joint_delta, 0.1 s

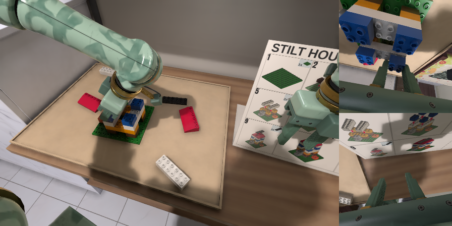R joints 106 33 -83 105 135 -121 -79, 496 -126 131, 0 0 -100, 23 -97 0, 43. L joints 137 46 -133 128 136 -121 37, 393 334 99, -13 56 -82, -97 -23 0, 30. Torso joints 212. Base. Head 27 48. Camera 192 35 443, 60 30 -74, 45 -89 0

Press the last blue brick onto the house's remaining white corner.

R501497500496502499499500 L476512504496477515492470 T499 B500500500 E500500
